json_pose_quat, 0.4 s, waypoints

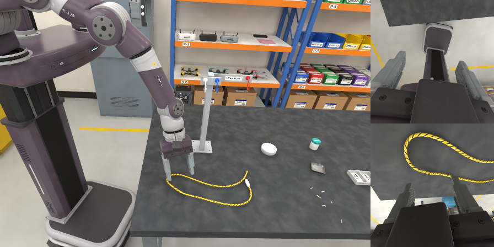R 551 -138 77, 25 -25 -94, 83 55 7, 68. L 329 122 481, 0 0 -100, 0 -100 0, 94. Base. Camera 669 -631 626, -18 80 -57, 96 26 5
{"right": {"position": [0.551, -0.138, 0.077], "rotation": [0.169, 0.472, 0.864, -0.049], "gripper": 0.068}, "left": {"position": [0.329, 0.122, 0.481], "rotation": [0.000, 1.000, 0.000, -0.001], "gripper": 0.094}, "base": [0.000, 0.000, 0.000]}

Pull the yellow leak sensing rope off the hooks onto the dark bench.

{"right": {"position": [0.545, -0.135, 0.154], "rotation": [0.099, 0.535, 0.838, -0.037], "gripper": 0.080}}
